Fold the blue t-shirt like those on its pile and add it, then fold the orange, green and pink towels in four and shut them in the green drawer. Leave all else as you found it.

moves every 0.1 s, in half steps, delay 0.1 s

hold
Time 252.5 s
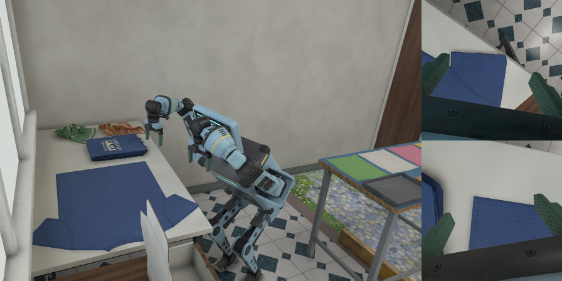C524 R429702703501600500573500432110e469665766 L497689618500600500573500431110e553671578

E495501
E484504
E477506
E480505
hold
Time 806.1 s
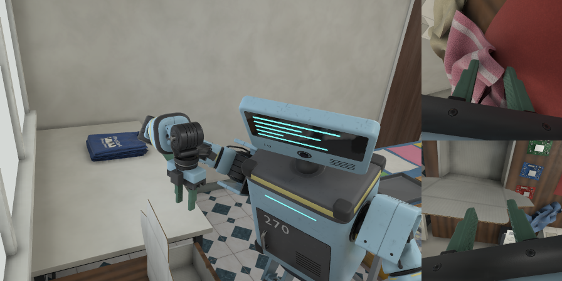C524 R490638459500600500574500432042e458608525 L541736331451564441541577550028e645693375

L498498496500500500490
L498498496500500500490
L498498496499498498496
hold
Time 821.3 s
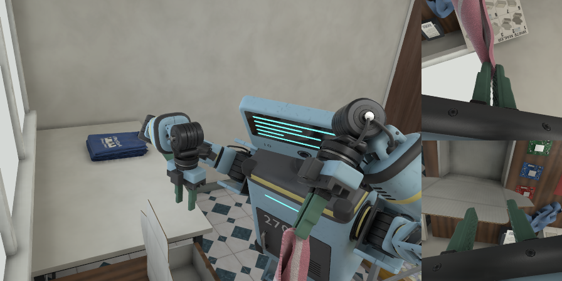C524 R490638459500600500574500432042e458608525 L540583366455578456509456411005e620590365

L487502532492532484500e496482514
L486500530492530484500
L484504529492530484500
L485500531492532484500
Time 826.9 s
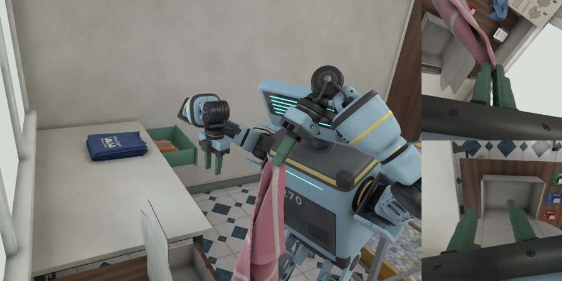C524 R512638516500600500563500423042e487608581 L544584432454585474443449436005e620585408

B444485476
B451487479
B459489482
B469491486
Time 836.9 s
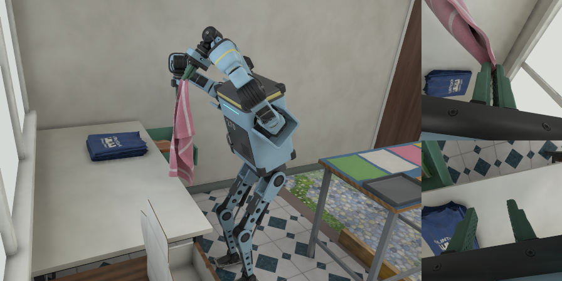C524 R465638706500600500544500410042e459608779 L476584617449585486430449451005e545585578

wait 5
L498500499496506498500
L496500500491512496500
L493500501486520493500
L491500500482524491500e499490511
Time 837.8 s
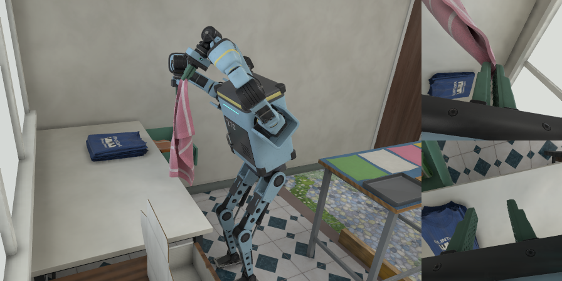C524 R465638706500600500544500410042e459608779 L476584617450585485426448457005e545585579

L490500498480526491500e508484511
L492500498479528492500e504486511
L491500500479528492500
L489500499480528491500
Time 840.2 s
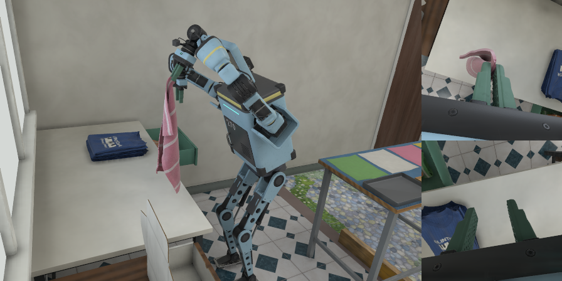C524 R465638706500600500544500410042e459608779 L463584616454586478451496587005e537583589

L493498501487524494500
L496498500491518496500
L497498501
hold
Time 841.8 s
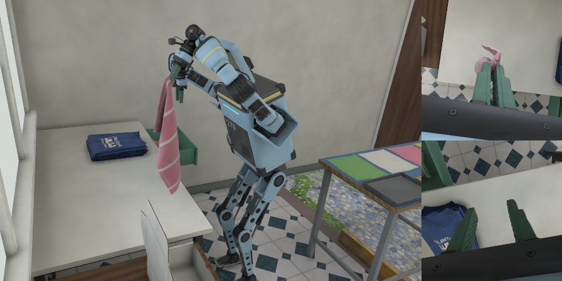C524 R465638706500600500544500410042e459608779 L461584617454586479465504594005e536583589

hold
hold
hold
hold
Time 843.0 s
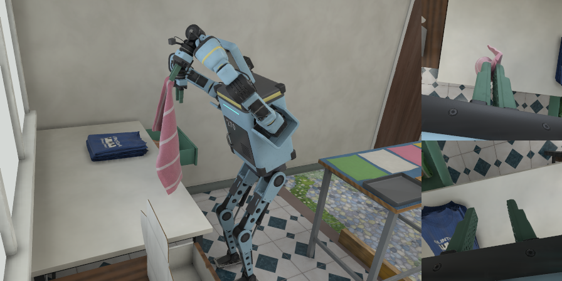C524 R465638706500600500544500410042e459608779 L461584617454586479465504594005e536583589

hold
hold
hold
hold
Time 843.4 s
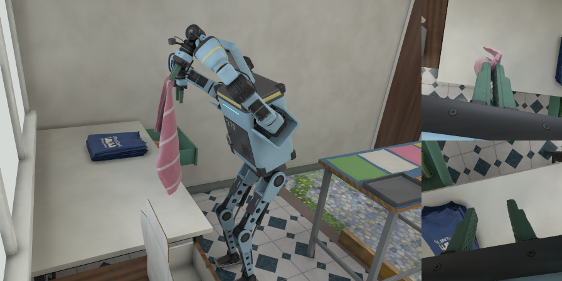C524 R465638706500600500544500410042e459608779 L461584617454586479465504594005e536583589

hold
hold
hold
hold
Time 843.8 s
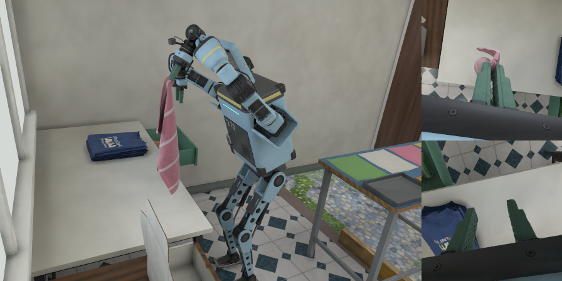C524 R465638706500600500544500410042e459608779 L461584617454586479465504594005e536583589

hold
hold
hold
hold
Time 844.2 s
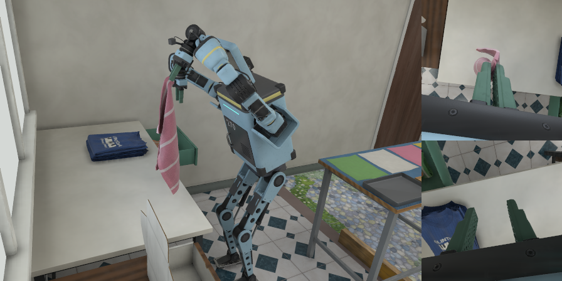C524 R465638706500600500544500410042e459608779 L461584617454586479465504594005e536583589

hold
hold
hold
hold
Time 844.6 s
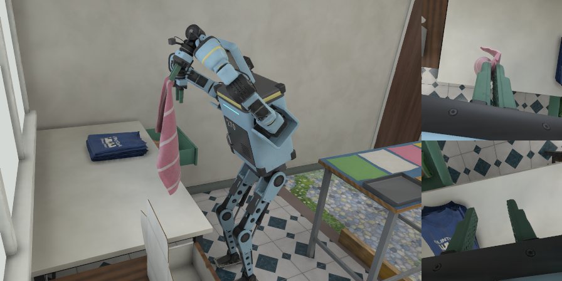C524 R465638706500600500544500410042e459608779 L461584617454586479465504594005e536583589

hold
hold
hold
hold
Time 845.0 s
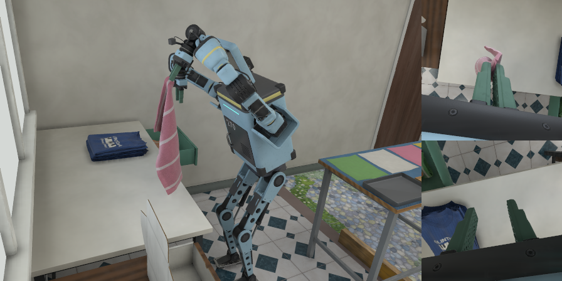C524 R465638706500600500544500410042e459608779 L461584617454586479465504594005e536583589

hold
hold
hold
hold
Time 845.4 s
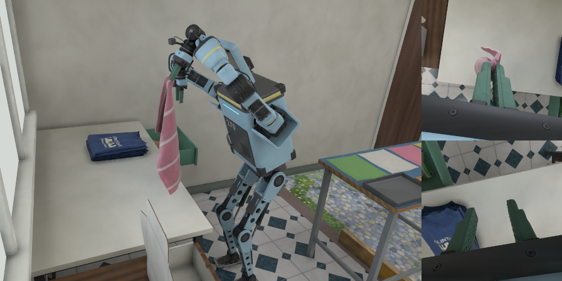C524 R465638706500600500544500410042e459608779 L461584617454586479465504594005e536583589

hold
hold
hold
hold
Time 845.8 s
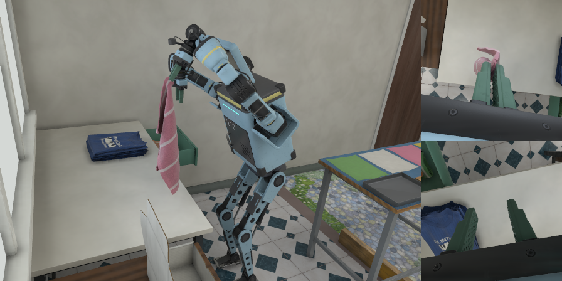C524 R465638706500600500544500410042e459608779 L461584617454586479465504594005e536583589

hold
hold
hold
hold
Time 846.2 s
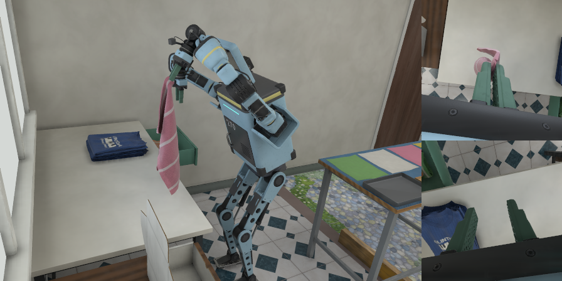C524 R465638706500600500544500410042e459608779 L461584617454586479465504594005e536583589

hold
hold
hold
hold
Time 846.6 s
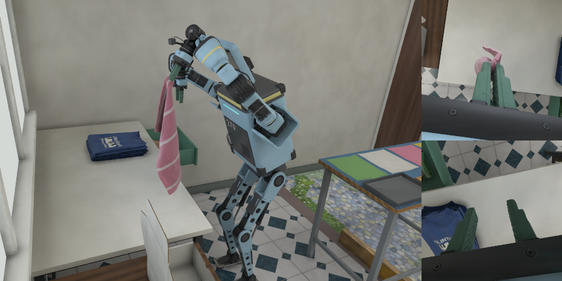C524 R465638706500600500544500410042e459608779 L461584617454586479465504594005e536583589

hold
hold
hold
hold
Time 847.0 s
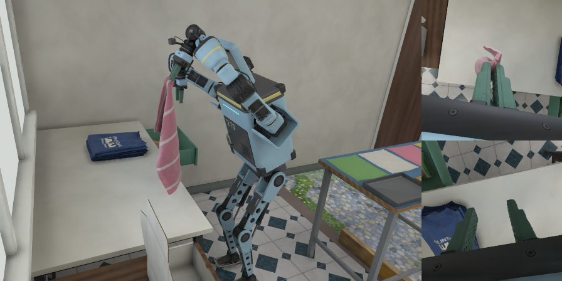C524 R465638706500600500544500410042e459608779 L461584617454586479465504594005e536583589

hold
hold
hold
hold
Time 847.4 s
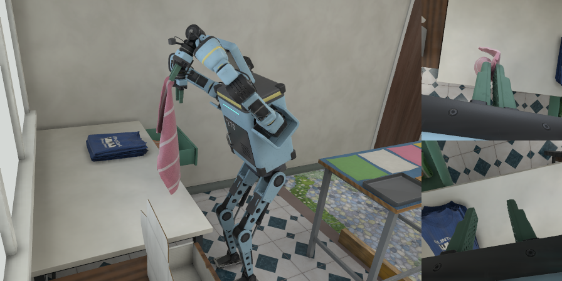C524 R465638706500600500544500410042e459608779 L461584617454586479465504594005e536583589

hold
hold
hold
R494506495498498504500 L498500499504494502500
R488512488497498507500 L498500499507486503500
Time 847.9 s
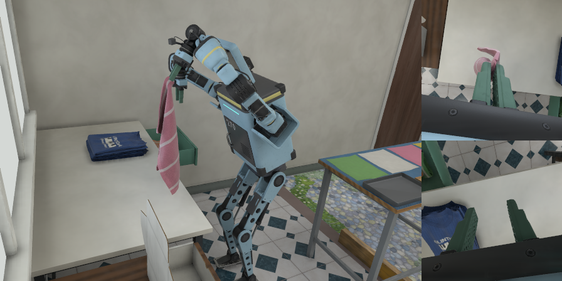C524 R465638706500600500544500410042e459608779 L461584617454586479465504594005e536583589

R485518480493496510500 L496500500513478506500
R481522475491496514500 L494500499514474507500
R478526472491496514500 L494500499516470508500e504496502
R478526472491494514500 L494500499518468509500
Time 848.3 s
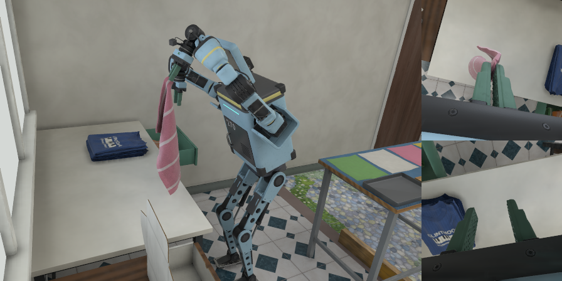C524 R462641702493600496546499411042e458609778 L461584616454586479452495588005e535584590

R481526471490494515500 L495498497518468509500
R481526471490496515500 L495500497516470508500
R481524471490496515500 L494500499516470508500
R482524472490494515500 L494500499516468508500
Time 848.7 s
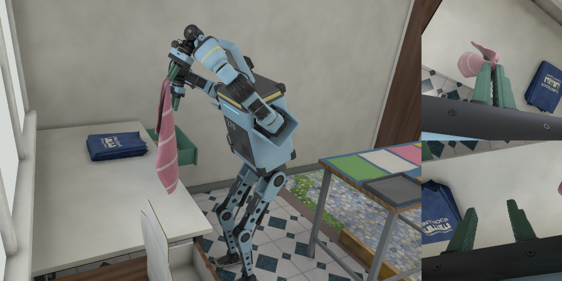C524 R457647695483598489549499413042e457612777 L459584616453586480434481573005e535583590

R484526473490494515500 L494500499516468508500
R486524473490496513500 L495498497517470510500
R486524473490496513500 L495498497517470510500
R486524473490494515500 L495500497516468508500
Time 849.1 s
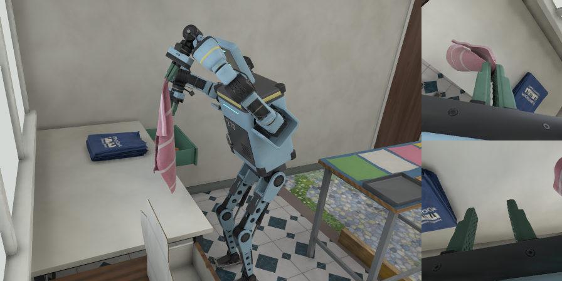C524 R454653689473594481553498415042e455615775 L458584616453586480421469553005e535584590

R488524474490494515500 L494500499516468508500e502494505
R490522475490494515500 L494500499516470508500
R491522476491496514500 L496498498518470509500
R494524475491496514500e494510493 L496500498518470509500
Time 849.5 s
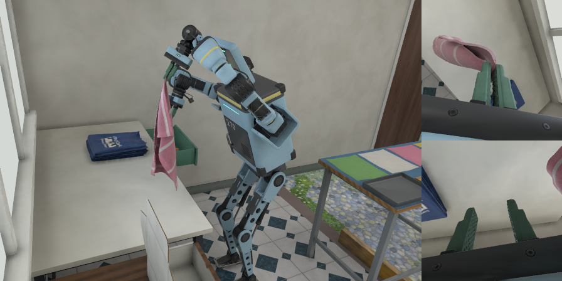C524 R451658684464589473557498418042e454618774 L457584615452585479414459528005e535583591

R491524476490494515500e496510494 L495500497516468508500
R493522477490494515500 L494500499516468508500
R496522480491496514500 L494498499515470510500
R498522481490496515500 L495500497517470510500
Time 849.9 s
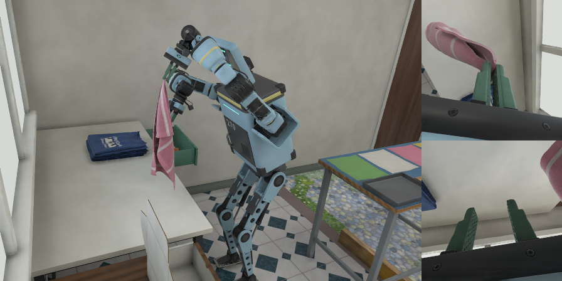C524 R450663679456583466560499420042e453620772 L456584615452585479413451502005e534583592

R498522481490494515500 L495500497518468509500
R498522481491494514500 L495500497516468508500
R500522482490494513500 L494498499516470508500
R501522483488494512500 L494500499518470509500
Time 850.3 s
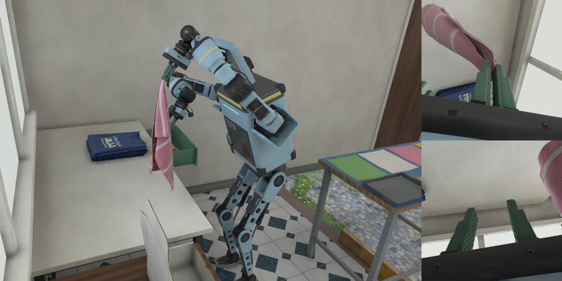C524 R449667674449575458563500423042e452625771 L454584614451585478419447475005e533583592

R504522482488494512500 L494500499518470509500e501496503
R504522482488496512500 L494500499518470509500
R507520481488494512500 L496498500518470509500
R507522481489494510500 L494500499518470509500
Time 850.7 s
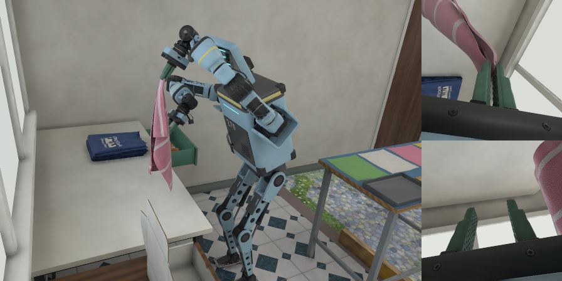C524 R450672670445566449567499425042e451630770 L453584614451584478431447451005e533583593

R507522481489494510500 L494500499517470510500
R508520479488494512500 L495500497518470509500
R510520478490494513500e496526485 L495500497518470509500
R510520478490494513500e497526483 L495500497518470509500
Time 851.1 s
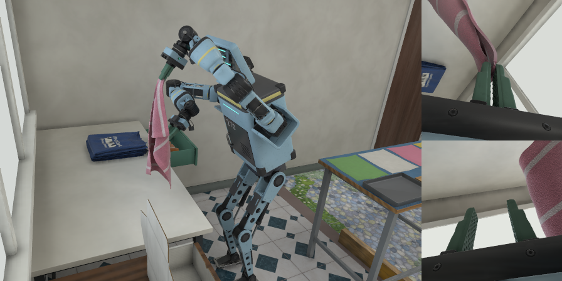C524 R451677666442557441570498429042e450637768 L452584614450584479447451430005e533584593

R510520478488494512500e498530486 L495500497516470508500
R512522479489494510500 L495500497516470508500
R512520479489494510500 L494498499517468510500
R514520480488494512500 L494500499517468510500
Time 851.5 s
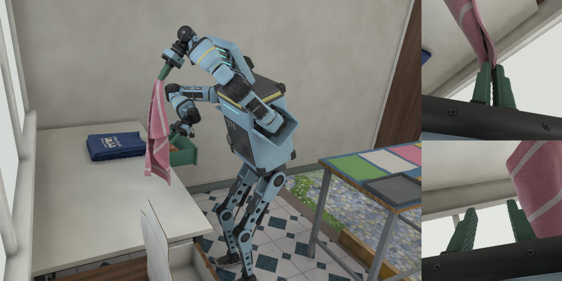C524 R454681661441547434573498432042e450643765 L451584614450584478468459415005e532584593

R517522479488494512500 L494500499518470509500e500498504
R515520478488496512500 L494500499518470509500
R515520478489496510500 L496500500518470509500
R517520479489494510500 L496500498518470509500
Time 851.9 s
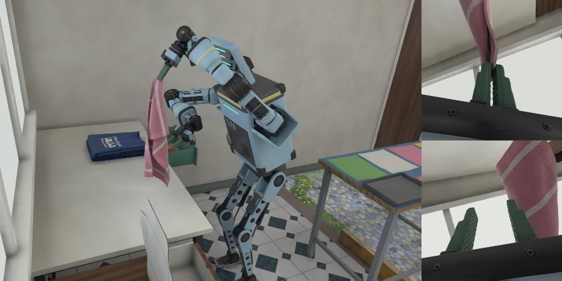C524 R457685657440535428576498435042e450652761 L449584613450583477492469405005e532584594

R519520478488494512500e504530482 L495500497518470509500
R521520479490494513500e506530478 L494500499518470509500
R521518479490494513500e507534481 L494500499517470510500
R520520481489494510500e508534484 L495500497515470510500
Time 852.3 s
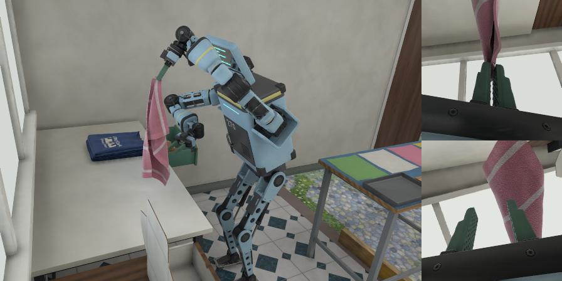C524 R461689652441524423579499439042e451659757 L448584613449583477515483403005e531584595

R517516484489494508500 L496498498514476507500
R512510488493496506500 L498498499511484505500
R505506494 L498500499505492503500
R503502499499500502500
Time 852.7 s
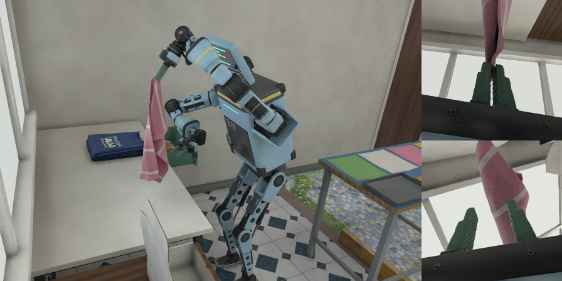C524 R465693649442515420581500442042e453665754 L447584613449583477533494406005e530584595

R500500500
L500500500
hold
hold
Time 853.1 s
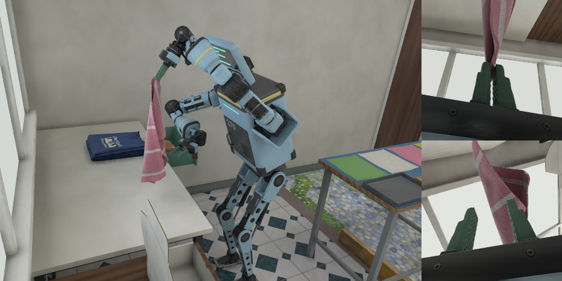C524 R465693648442514419581500442042e453666754 L447584613449583477534495406005e530584595

hold
hold
hold
hold
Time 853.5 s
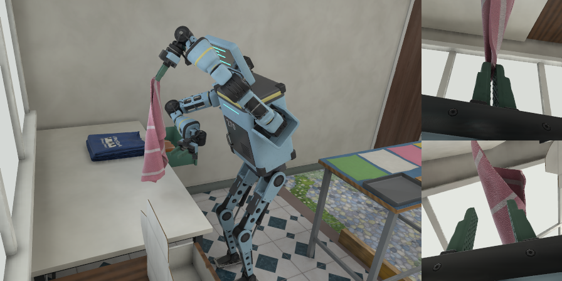C524 R465693648442514419581500442042e453666754 L447584613449583477534495406005e530584595

hold
hold
hold
hold
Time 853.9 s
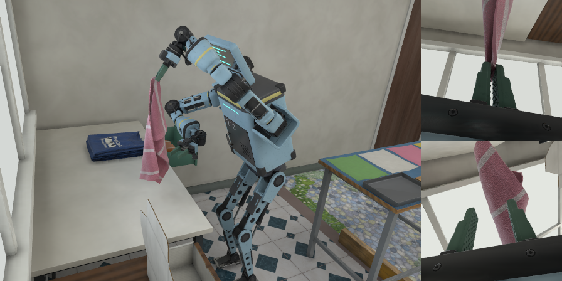C524 R465693648442514419581500442042e453666754 L447584613449583477534495406005e530584595

hold
hold
hold
hold
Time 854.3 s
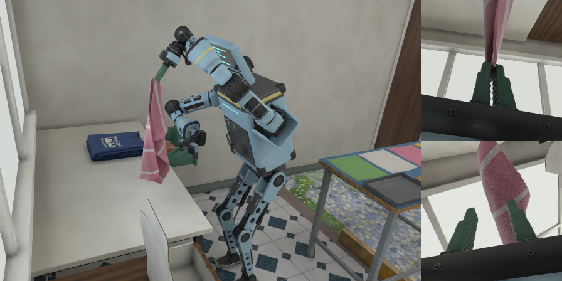C524 R465693648442514419581500442042e453666754 L447584613449583477534495406005e530584595

hold
hold
hold
hold
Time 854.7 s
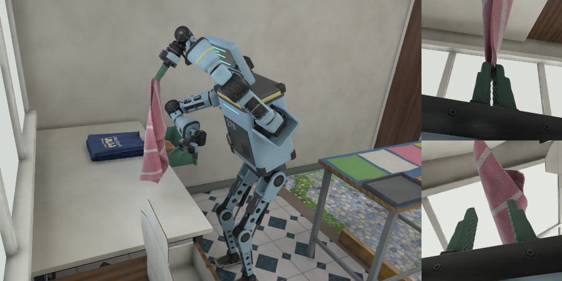C524 R465693648442514419581500442042e453666754 L447584613449583477534495406005e530584595

hold
hold
hold
hold
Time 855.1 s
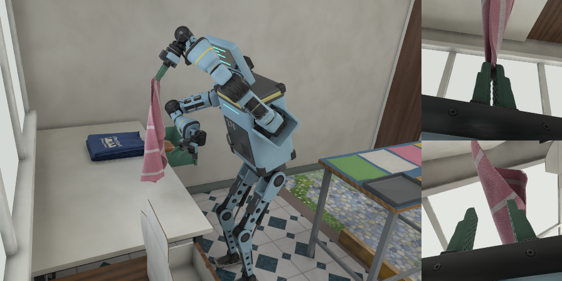C524 R465693648442514419581500442042e453666754 L447584613449583477534495406005e530584595

hold
hold
hold
hold
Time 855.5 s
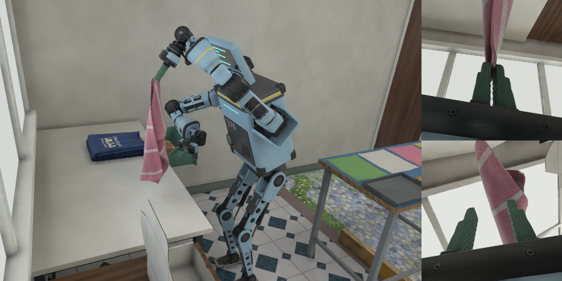C524 R465693648442514419581500442042e453666754 L447584613449583477534495406005e530584595

hold
hold
hold
hold
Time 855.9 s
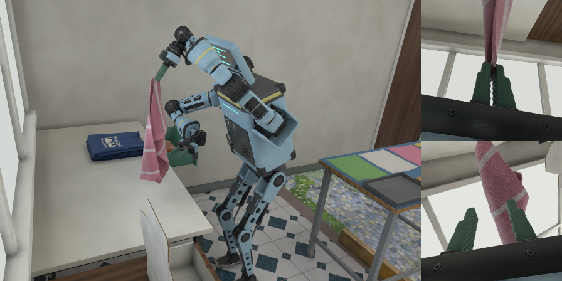C524 R465693648442514419581500442042e453666754 L447584613449583477534495406005e530584595

hold
hold
hold
hold
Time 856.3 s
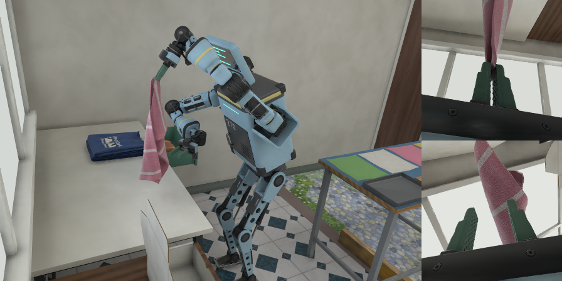C524 R465693648442514419581500442042e453666754 L447584613449583477534495406005e530584595

hold
hold
hold
hold
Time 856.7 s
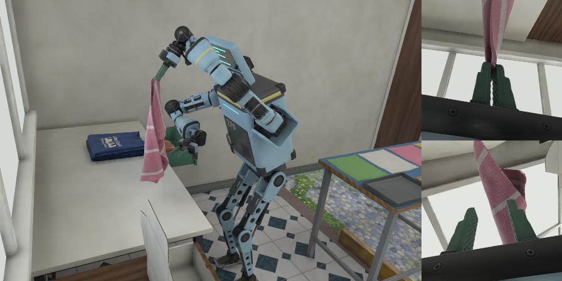C524 R465693648442514419581500442042e453666754 L447584613449583477534495406005e530584595

R505500489500502500497
R509500476500504500500
R513500459499508502500
R515500450497510501500e508524426
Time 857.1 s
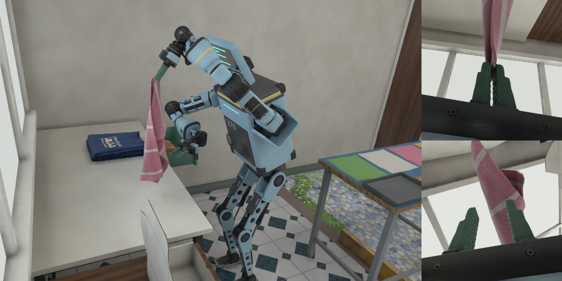C524 R466693646441514420581500441039e453667750 L447584613449583477534494406005e530584595

R515502445497512501500e513522422
R513500444499512502497e518520424
R510500443499512502500e521520428
R505500443497512501500e523518433
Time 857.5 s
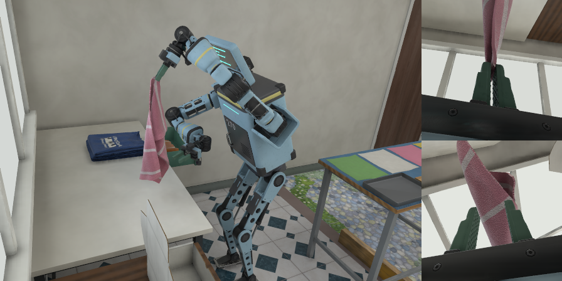C524 R469693634435512425575500434036e456672734 L447584613449583477534495406005e530584595

R501500443497510501500e523514438
R498498444499510502500e524508440
R495500445500510500500e523506442
R491496445499510502500
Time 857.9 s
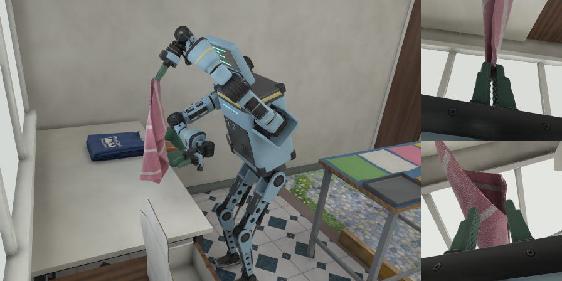C524 R469693622429510431570500428036e461675720 L447584613449583477534495406005e530584595

R490498455499508502500
R492500470500504500500
R494500484500502500500
hold
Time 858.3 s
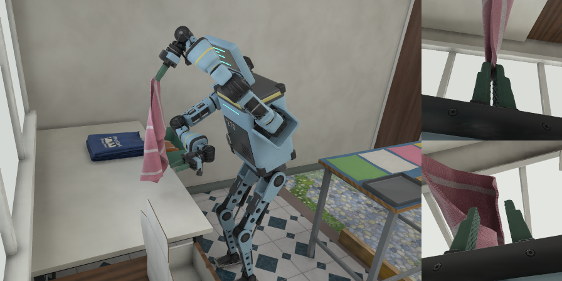C524 R467692612424509435565500424036e465676711 L447584613449583477534495406005e530584595

hold
hold
hold
hold
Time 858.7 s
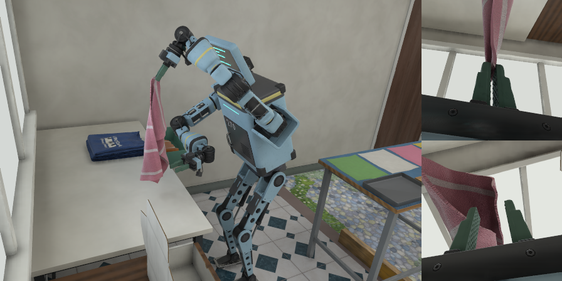C524 R467692612424509435565500424036e466676711 L447584613449583477534495406005e530584595

hold
hold
hold
hold
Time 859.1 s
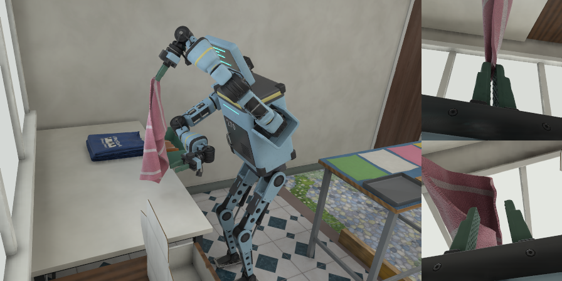C524 R467692612424509435565500424036e466676711 L447584613449583477534495406005e530584595

hold
hold
hold
hold
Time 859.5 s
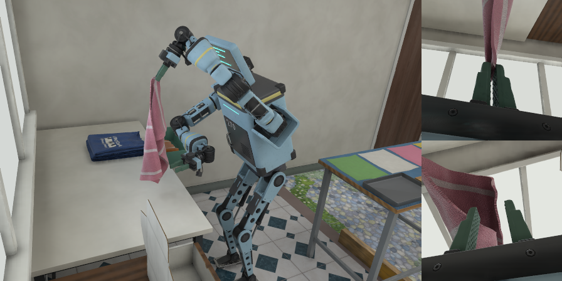C524 R467692612424509435565500424036e466676711 L447584613449583477534495406005e530584595

hold
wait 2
R494500495
R488500488
R481500480
